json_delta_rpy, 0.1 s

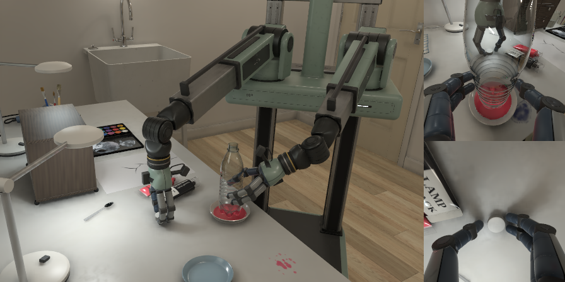R 647 -355 16, 0 0 -100, 74 67 0, 38, tips 0 -27 145, 12 28 146, -12 28 146. L 572 -171 80, 25 -83 -50, -96 -28 0, 69, tips 0 44 146, 12 -42 147, -12 -42 147. Camera 1498 0 623, -89 -23 -39, -26 97 2

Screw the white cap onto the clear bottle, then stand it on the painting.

{"right": {"grip": 0.34}, "left": {"grip": 0.60}}
